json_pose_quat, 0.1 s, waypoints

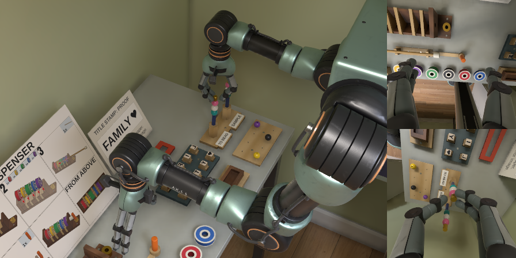R 507 -309 972, 0 0 -100, 97 25 0, 13, tips 0 -16 145, 12 14 146, -12 14 146. L 487 175 971, 0 0 -100, 0 -100 0, 126, tips 0 75 145, 12 -74 147, -12 -74 147. Base. Camera 15 868 2127, 30 -63 -71, -89 -45 2
{"right": {"position": [0.507, -0.309, 0.972], "rotation": [0.000, 0.613, 0.790, 0.001], "gripper": 0.013, "thumb": [0.000, -0.016, 0.145], "index": [0.012, 0.014, 0.146], "middle": [-0.012, 0.014, 0.146]}, "left": {"position": [0.487, 0.175, 0.971], "rotation": [0.000, -1.000, 0.000, 0.001], "gripper": 0.126, "thumb": [0.000, 0.075, 0.145], "index": [0.012, -0.074, 0.147], "middle": [-0.012, -0.074, 0.147]}, "base": [0.000, 0.000, 0.000]}

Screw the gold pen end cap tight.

{"right": {"position": [0.509, -0.312, 0.971], "rotation": [-0.001, 0.299, 0.954, 0.001], "gripper": 0.014, "index": [0.012, 0.015, 0.146], "middle": [-0.012, 0.015, 0.146]}}
